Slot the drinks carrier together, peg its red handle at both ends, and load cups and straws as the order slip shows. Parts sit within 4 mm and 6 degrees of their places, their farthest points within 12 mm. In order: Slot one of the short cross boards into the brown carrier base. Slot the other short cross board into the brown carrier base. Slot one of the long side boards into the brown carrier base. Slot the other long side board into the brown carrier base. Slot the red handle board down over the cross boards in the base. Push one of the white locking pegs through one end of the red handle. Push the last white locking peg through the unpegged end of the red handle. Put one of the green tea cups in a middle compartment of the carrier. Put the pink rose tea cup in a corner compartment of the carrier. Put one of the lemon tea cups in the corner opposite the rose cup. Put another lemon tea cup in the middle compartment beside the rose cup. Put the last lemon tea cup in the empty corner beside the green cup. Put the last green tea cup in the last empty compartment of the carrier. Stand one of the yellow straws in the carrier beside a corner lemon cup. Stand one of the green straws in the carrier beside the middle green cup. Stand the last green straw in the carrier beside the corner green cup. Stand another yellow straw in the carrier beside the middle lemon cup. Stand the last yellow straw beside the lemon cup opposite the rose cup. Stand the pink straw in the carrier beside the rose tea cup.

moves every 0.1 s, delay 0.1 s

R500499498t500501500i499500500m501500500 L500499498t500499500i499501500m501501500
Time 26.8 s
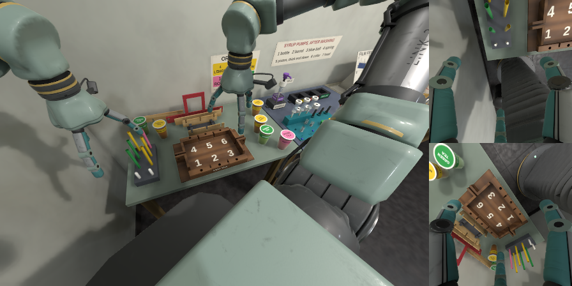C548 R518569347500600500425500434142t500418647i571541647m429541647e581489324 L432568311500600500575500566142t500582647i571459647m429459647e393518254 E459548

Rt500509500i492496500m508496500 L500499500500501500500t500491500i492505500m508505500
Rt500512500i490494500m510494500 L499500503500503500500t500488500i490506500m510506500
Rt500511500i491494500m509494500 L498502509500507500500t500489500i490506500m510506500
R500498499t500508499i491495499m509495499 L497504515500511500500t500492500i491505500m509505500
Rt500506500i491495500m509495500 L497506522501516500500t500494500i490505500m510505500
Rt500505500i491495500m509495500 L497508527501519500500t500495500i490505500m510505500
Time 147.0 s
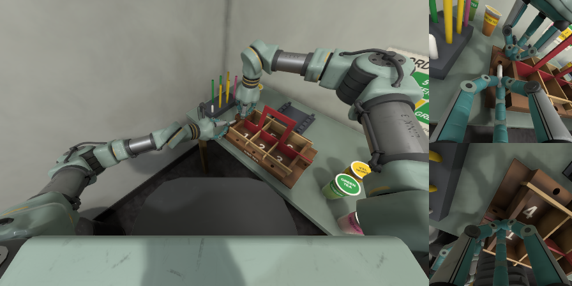C554 R533607369500600500569500428000t500495647i507504647m495505647e586539322 L514612357578535551553420473006t500510646i511493646m490494646e403593301 E500554

hold
hold
hold
L501499501i489505494m508505496
L502499502
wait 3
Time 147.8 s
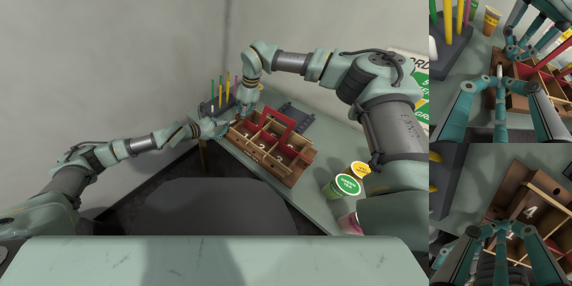C554 R533607369500600500569500428000t500495647i507504647m495505647e586539322 L514612358578535551553420473006t500509646i510493646m490494646e403593302 E500554

L501499500
L502499501t500493496i491506494e503503500
L503498502e505505500
L504498503e506506499
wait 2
L502499501501500500500
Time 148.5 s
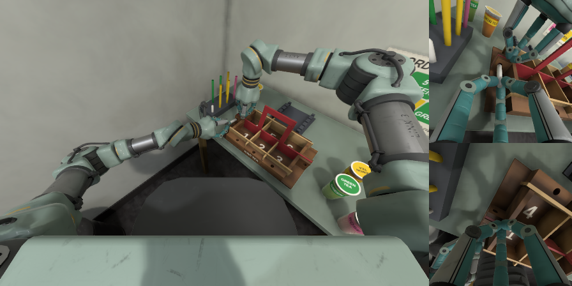C554 R533607369500600500569500428000t500495647i507504647m495505647e586539322 L515612359578535551553420473006t500510646i510493645m490494646e405595301 E500554

L503499501e504504500
L504499503e506506500
L504500503e506505501
L503501503498501502500e505499504
L503502501497502503500m509504495e502491508
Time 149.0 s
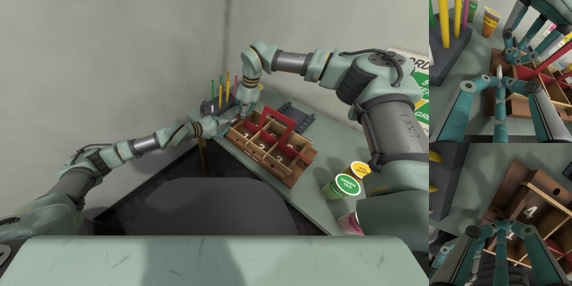C554 R533607369500600500569500428000t500495647i507504647m495505647e586539322 L517612360578534552553420473006t500510646i510493645m490494646e407597301 E500554

L502503500495504506500
L503504500493505507500
L503505500493505507500
L502504500494504506500
hold
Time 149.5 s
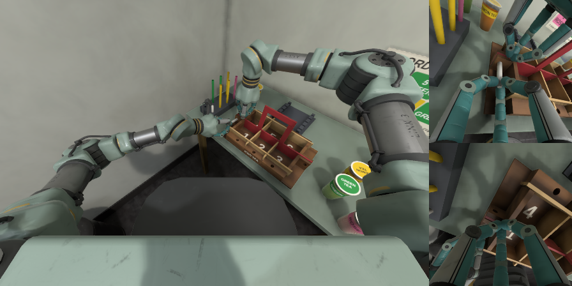C554 R534607369500600500569500428000t500495647i507504647m495505647e586539322 L517614360578544544558422476007t500509645i510493645m489493646e407588307 E500554

L502501500
Lt500494497i491506495m511506494
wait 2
L503500501t500490495i486509492m516509491
L505500502t500488494i484510490m518510489
L507500505
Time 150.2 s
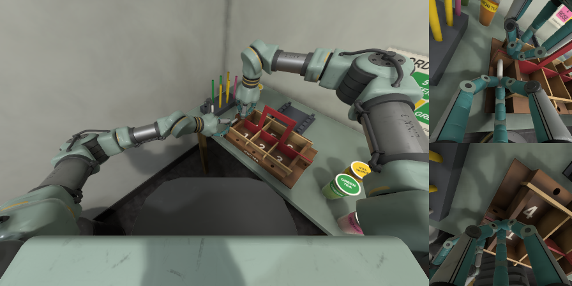C554 R534607369500600500569500428000t500495647i507504647m495505647e586539322 L517614360578547542559423477006t500509645i510493645m490493646e407587308 E500554

L509500507
L511499509t500490495i486510491m517510489
L513499510
L514499511t500491496i487510492m516510490
Rt500508496i489493494m512491494 L514499511t500490495
